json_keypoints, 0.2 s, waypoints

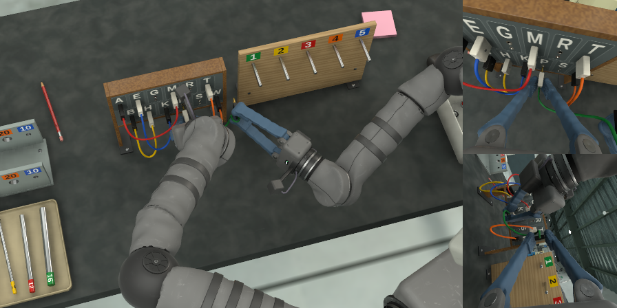R 603 98 192, 94 31 11, -10 -5 99, 21. L 685 179 118, 61 -17 -77, -30 -95 -3, 8. Camera -50 572 1585, 38 -26 -89, -56 -83 0
{"right": {"points": [490.0, 60.7, 179.0, 605.3, 99.2, 172.0, 601.3, 97.1, 212.4]}, "left": {"points": [611.1, 198.7, 210.8, 680.6, 165.2, 117.8, 689.1, 192.4, 118.8]}}

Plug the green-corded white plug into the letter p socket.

{"right": {"points": [490.1, 60.6, 179.0, 604.3, 98.6, 182.2, 602.3, 97.5, 202.2]}, "left": {"points": [618.3, 195.7, 210.7, 689.3, 166.7, 117.9, 695.3, 185.8, 118.7]}}
